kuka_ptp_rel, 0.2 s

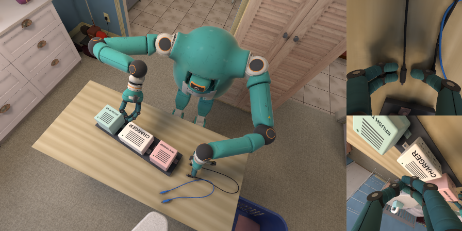R joints 69 84 -26 137 -109 93 122, 467 -276 1027, 57 -6 -82, -45 81 -37, 0, tips 0 -6 144, 12 2 146, -12 2 146. L joints 85 40 -59 87 -108 93 63, 540 91 830, 4 0 -100, 100 4 4, 22, tips 0 20 129, 12 -19 130, -12 -19 130. Torso joints 433. Base. Camera 774 -21 1752, -47 -8 -88, -29 95 7

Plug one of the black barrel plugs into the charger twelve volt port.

R: PTP_REL {A1 0.03, A2 -0.06, A3 -0.05, A4 -0.07, A5 -0.03, A6 0.01, A7 -0.04}
L: PTP_REL {A1 -0.09, A2 0.02, A3 -0.09, A4 0.13, A5 -0.30, A6 -0.19, A7 0.15}
L: GRIP(22.4)
